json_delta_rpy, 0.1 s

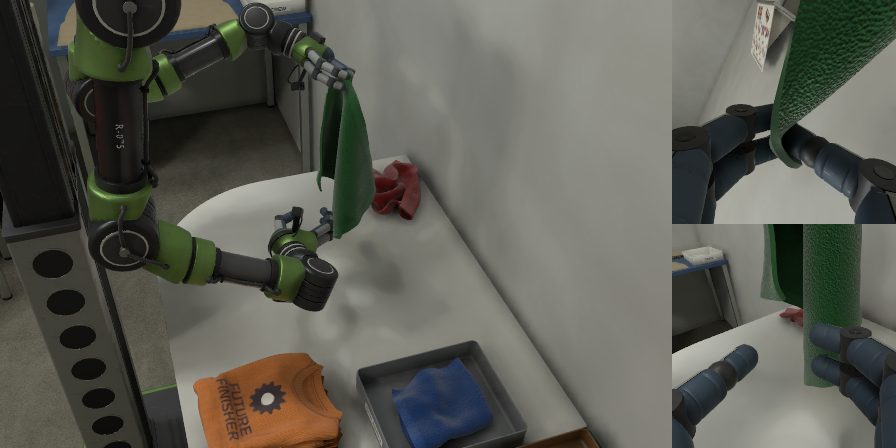R 357 -11 202, 53 83 -17, 84 -54 0, 34, tips 0 -26 146, 12 25 147, -12 25 147. L 458 81 444, 30 -95 -5, 86 29 -42, 0, tips 0 4 141, 12 -7 144, -12 -6 144. Base. Camera 61 -1103 1152, 23 72 -65, 95 -30 0

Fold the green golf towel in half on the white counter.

{"right": {"position": {"x": 1.6, "y": 0.5, "z": 4.7}, "rotation": {"roll": 0.0, "pitch": 0.0, "yaw": 1.2}}, "left": {"position": {"x": 0.3, "y": 0.6, "z": -0.2}, "rotation": {"roll": -0.1, "pitch": 0.0, "yaw": -2.3}}}
